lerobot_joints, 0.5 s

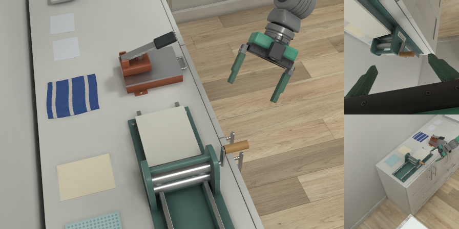R joints 47 82 -96 133 40 -59 25, 454 219 997, 58 50 -65, -81 41 -41, 105. Torso joints 199. Camera 781 843 1741, -13 -62 -77, -97 25 -5
{"j1.pos": 47.3, "j2.pos": 82.3, "j3.pos": -95.8, "j4.pos": 133.4, "j5.pos": 40.5, "j6.pos": -58.7, "j7.pos": 24.5, "grip.pos": 95, "t1.pos": 199.3}

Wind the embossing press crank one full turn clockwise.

{"j1.pos": 31.0, "j2.pos": 83.8, "j3.pos": -115.2, "j4.pos": 135.1, "j5.pos": -1.6, "j6.pos": -76.9, "j7.pos": 12.1, "grip.pos": 78, "t1.pos": 200.8}
